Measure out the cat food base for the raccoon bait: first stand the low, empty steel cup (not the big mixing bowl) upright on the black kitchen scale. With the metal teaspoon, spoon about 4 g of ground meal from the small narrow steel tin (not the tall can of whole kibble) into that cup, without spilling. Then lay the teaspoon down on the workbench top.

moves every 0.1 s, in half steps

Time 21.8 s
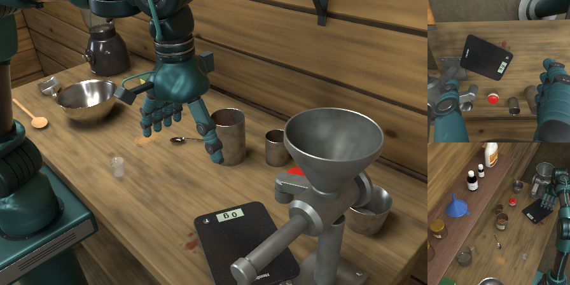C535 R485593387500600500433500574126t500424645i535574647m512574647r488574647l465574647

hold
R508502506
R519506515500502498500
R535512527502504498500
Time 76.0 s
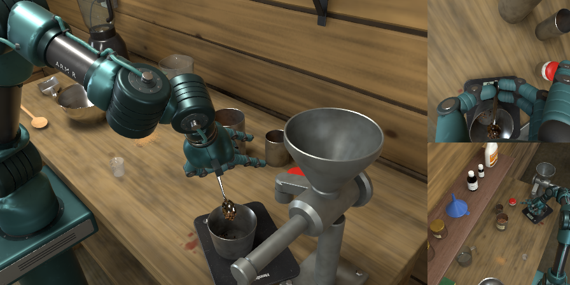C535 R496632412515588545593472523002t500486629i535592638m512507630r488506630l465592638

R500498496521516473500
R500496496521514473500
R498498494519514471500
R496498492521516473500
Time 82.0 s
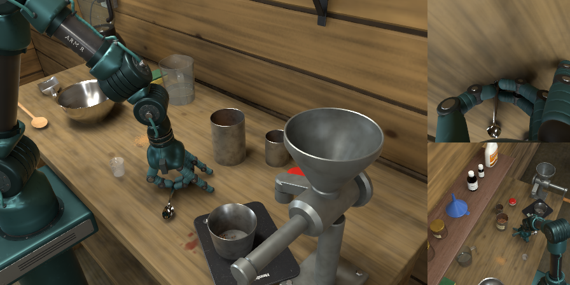C535 R467666439508600503600492504002t500487628i535592638m512508631r488507630l465592638

hold
hold
Rt500502499i500501499r500499499l500501499
Rt500500499i500501500m500499500r500499500l500501500
Rt500499500m500501500r500501500
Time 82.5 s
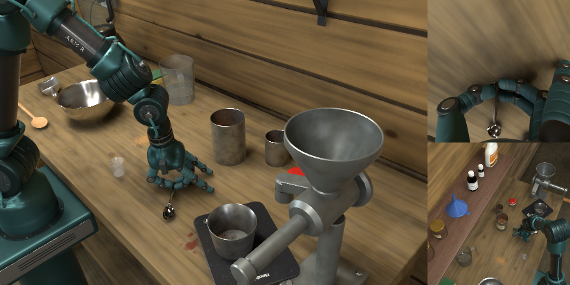C535 R467666439508600503600492504003t500486628i535591639m512508631r488507630l465591638

Ri500501499l500501499
Rt500498500m500502500r500502500
Ri500499501m500502500r500502500l500498501
Rt500494500i500499501m500506500r500506500l500499501
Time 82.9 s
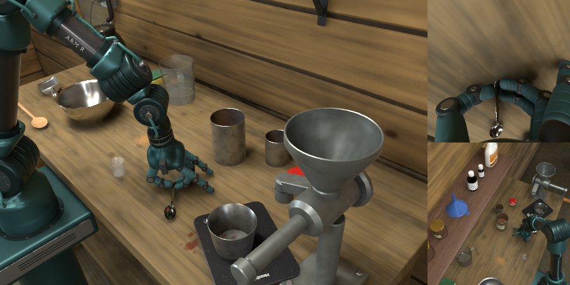C535 R467666439508600503600492504006t500485628i535592638m512510631r488509630l465591638

Rt500491501i500505496m500509500r500510500l500506496
Rt500490500i500507494m500509500r500510500l500509493
Rt500490500i500505496
Rt500492500i500505496
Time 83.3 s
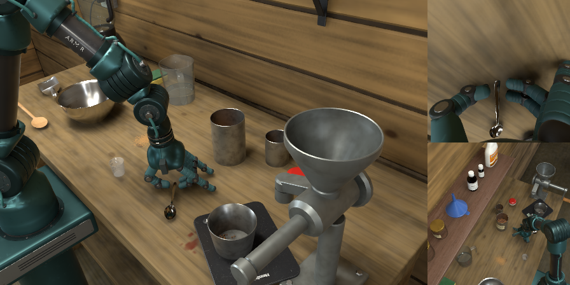C535 R467666439508600503600492504024t500477628i535594637m512519631r488518630l465596635

Rt500494501
R500498500t500495501m500501500r500502500l500504497
R500490500i500504497m500501500
R500480500t500496501i500504497m500503500r500503501
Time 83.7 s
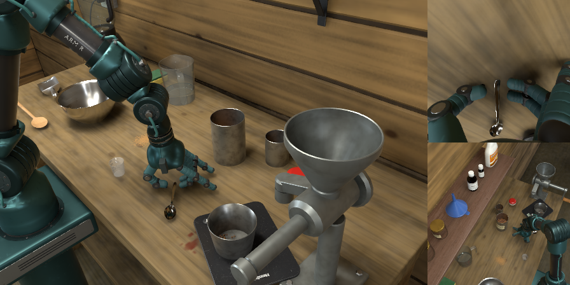C535 R467665439508600503600492504030t500472628i535596635m512520631r488520630l465599632

R500466500t500501500i500504497r500502500l500504496
R500450500t500501500i500504496m500504500r500504500l500503497
R500432500i500504496m500504500r500504500
R500418500
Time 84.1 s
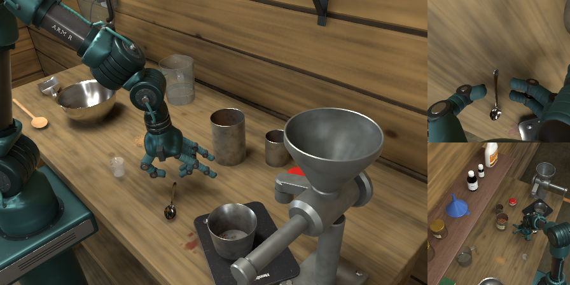C535 R467655439508600503600492504033t500473628i535601631m512524631r488524631l465602629

R500406500t500497500m500504500r500504500
R500400500t500498500m500502500r500502500
R500396500t500495500m500505500r500505500
R500400500t500498500m500502500r500502500
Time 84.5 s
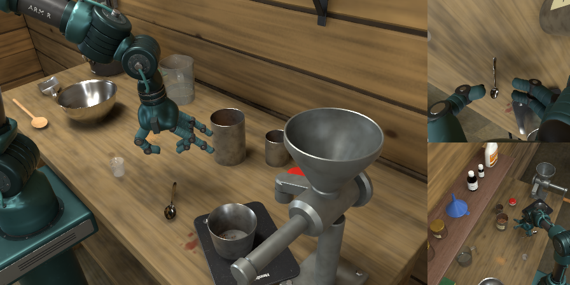C535 R466635439508600503600491504040t500470628i535602629m512528631r488528631l465603629

R502404500t500495501m500505500r500505500
R502416500t500498501m500501500r500501500
R500432500t500495502m500504501r500504501
R500456500t500495503m500504503r500504503
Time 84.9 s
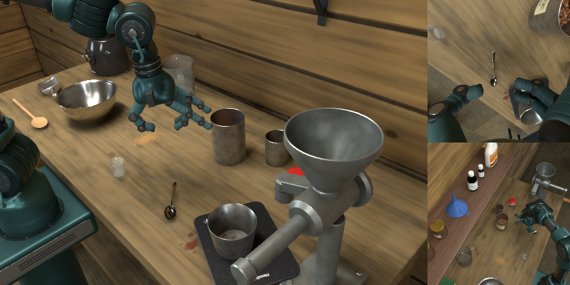C535 R466620439508600503600492504046t500467629i535602629m512531631r488531631l465603629

R500478500t500496502
hold
hold
hold
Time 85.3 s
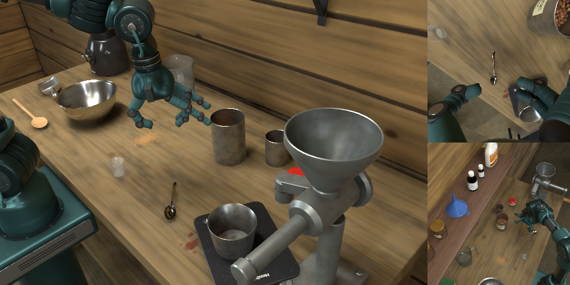C535 R467619439508600503600492504052t500464631i535602629m512534634r488534634l465603629

Rt500499501
hold
hold
hold
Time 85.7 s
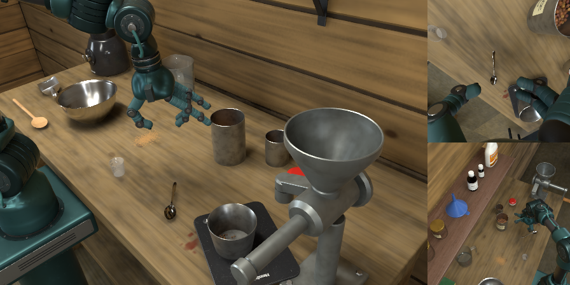C535 R467619439508600503600492504053t500463632i535602629m512534634r488534634l465603629

hold
